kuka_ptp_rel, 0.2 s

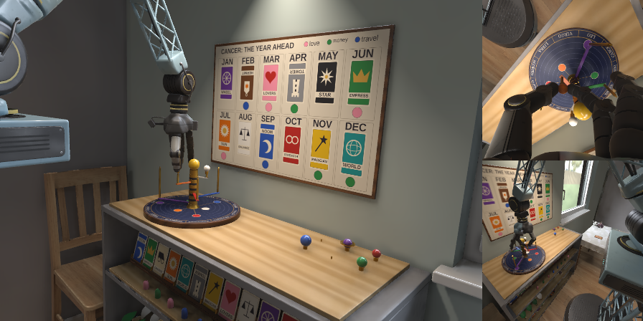R joints -16 38 -7 110 9 32 -33, 673 107 1075, 0 0 -100, 81 58 0, 13, tips 0 -19 175, 30 95 176, 0 17 177, -30 95 176. Torso joints 716. Camera -181 -782 1301, 80 58 -16, 59 -80 5

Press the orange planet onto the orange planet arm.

PTP_REL {A1 0.08, A2 0.16, A3 0.04, A4 -0.03, A5 0.01, A6 -0.11, A7 -0.06}
GRIP(0.1)
